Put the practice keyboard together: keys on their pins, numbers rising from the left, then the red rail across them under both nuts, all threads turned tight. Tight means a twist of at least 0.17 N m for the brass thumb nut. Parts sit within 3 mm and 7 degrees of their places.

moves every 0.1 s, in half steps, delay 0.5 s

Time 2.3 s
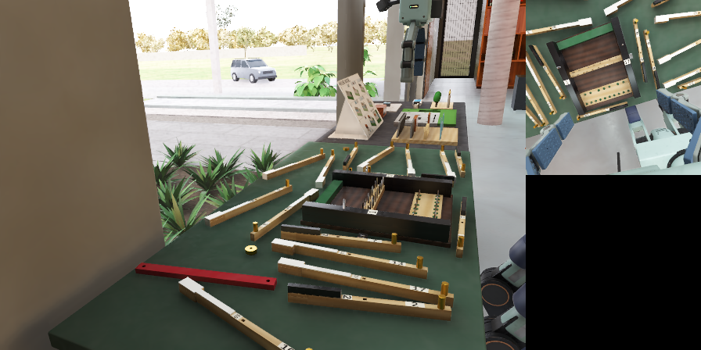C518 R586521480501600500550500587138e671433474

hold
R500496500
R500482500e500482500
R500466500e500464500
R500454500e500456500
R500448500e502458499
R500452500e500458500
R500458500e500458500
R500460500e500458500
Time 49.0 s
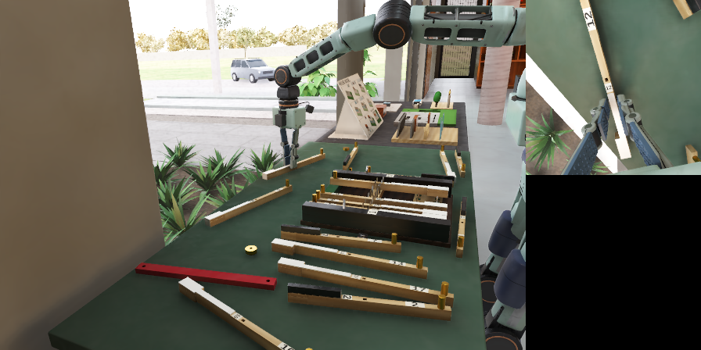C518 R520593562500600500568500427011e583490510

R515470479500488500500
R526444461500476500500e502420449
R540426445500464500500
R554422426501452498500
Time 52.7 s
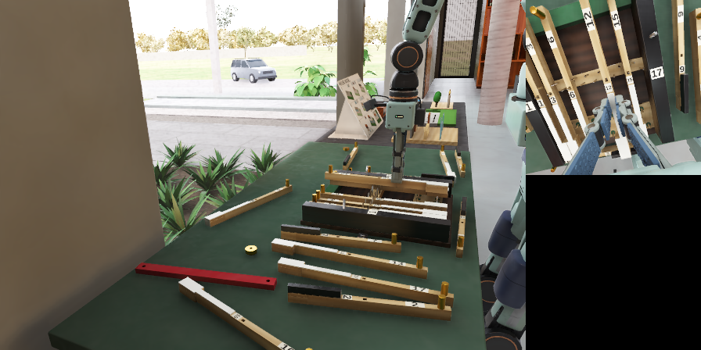C518 R581579478500600500545500589010e615428472

R500510500
R500510500
R500510500
R500510500
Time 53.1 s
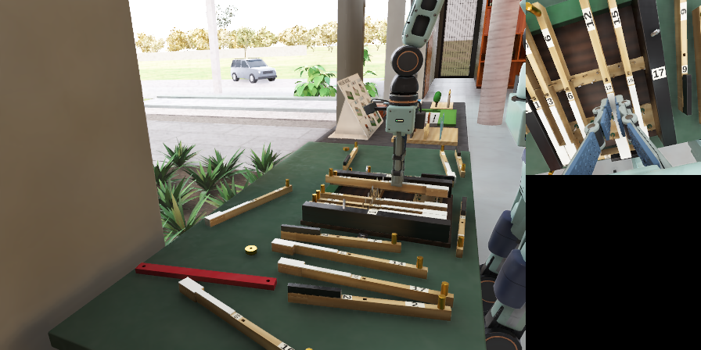C518 R581581478500600500545500590010e613429472

R500510500
R502510499
hold
R500502500
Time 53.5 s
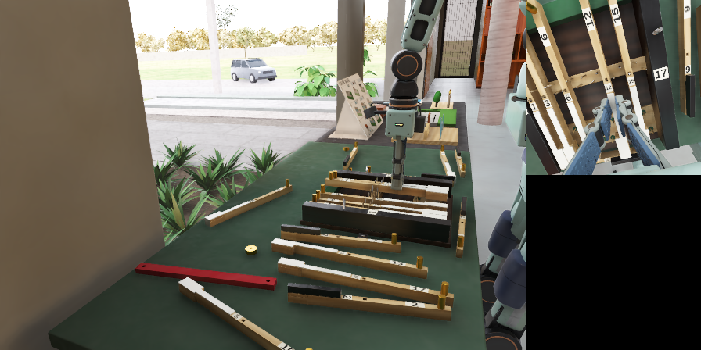C518 R581584478500600500545500589010e611431472

hold
R500502500499500498500
hold
R500502500
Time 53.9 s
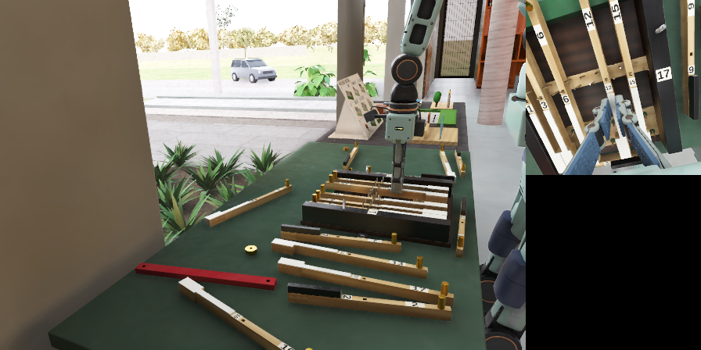C518 R581585478500600500545500590010e609432473

R500500500500500500500
hold
hold
hold
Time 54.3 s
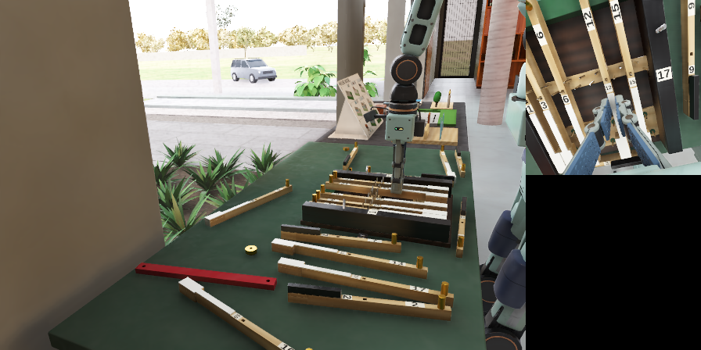C518 R581585478500600500545500590010e609432473

R500500500500500500510
R500500500500500500505
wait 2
R500496500
R500484500
R499466498500498500513
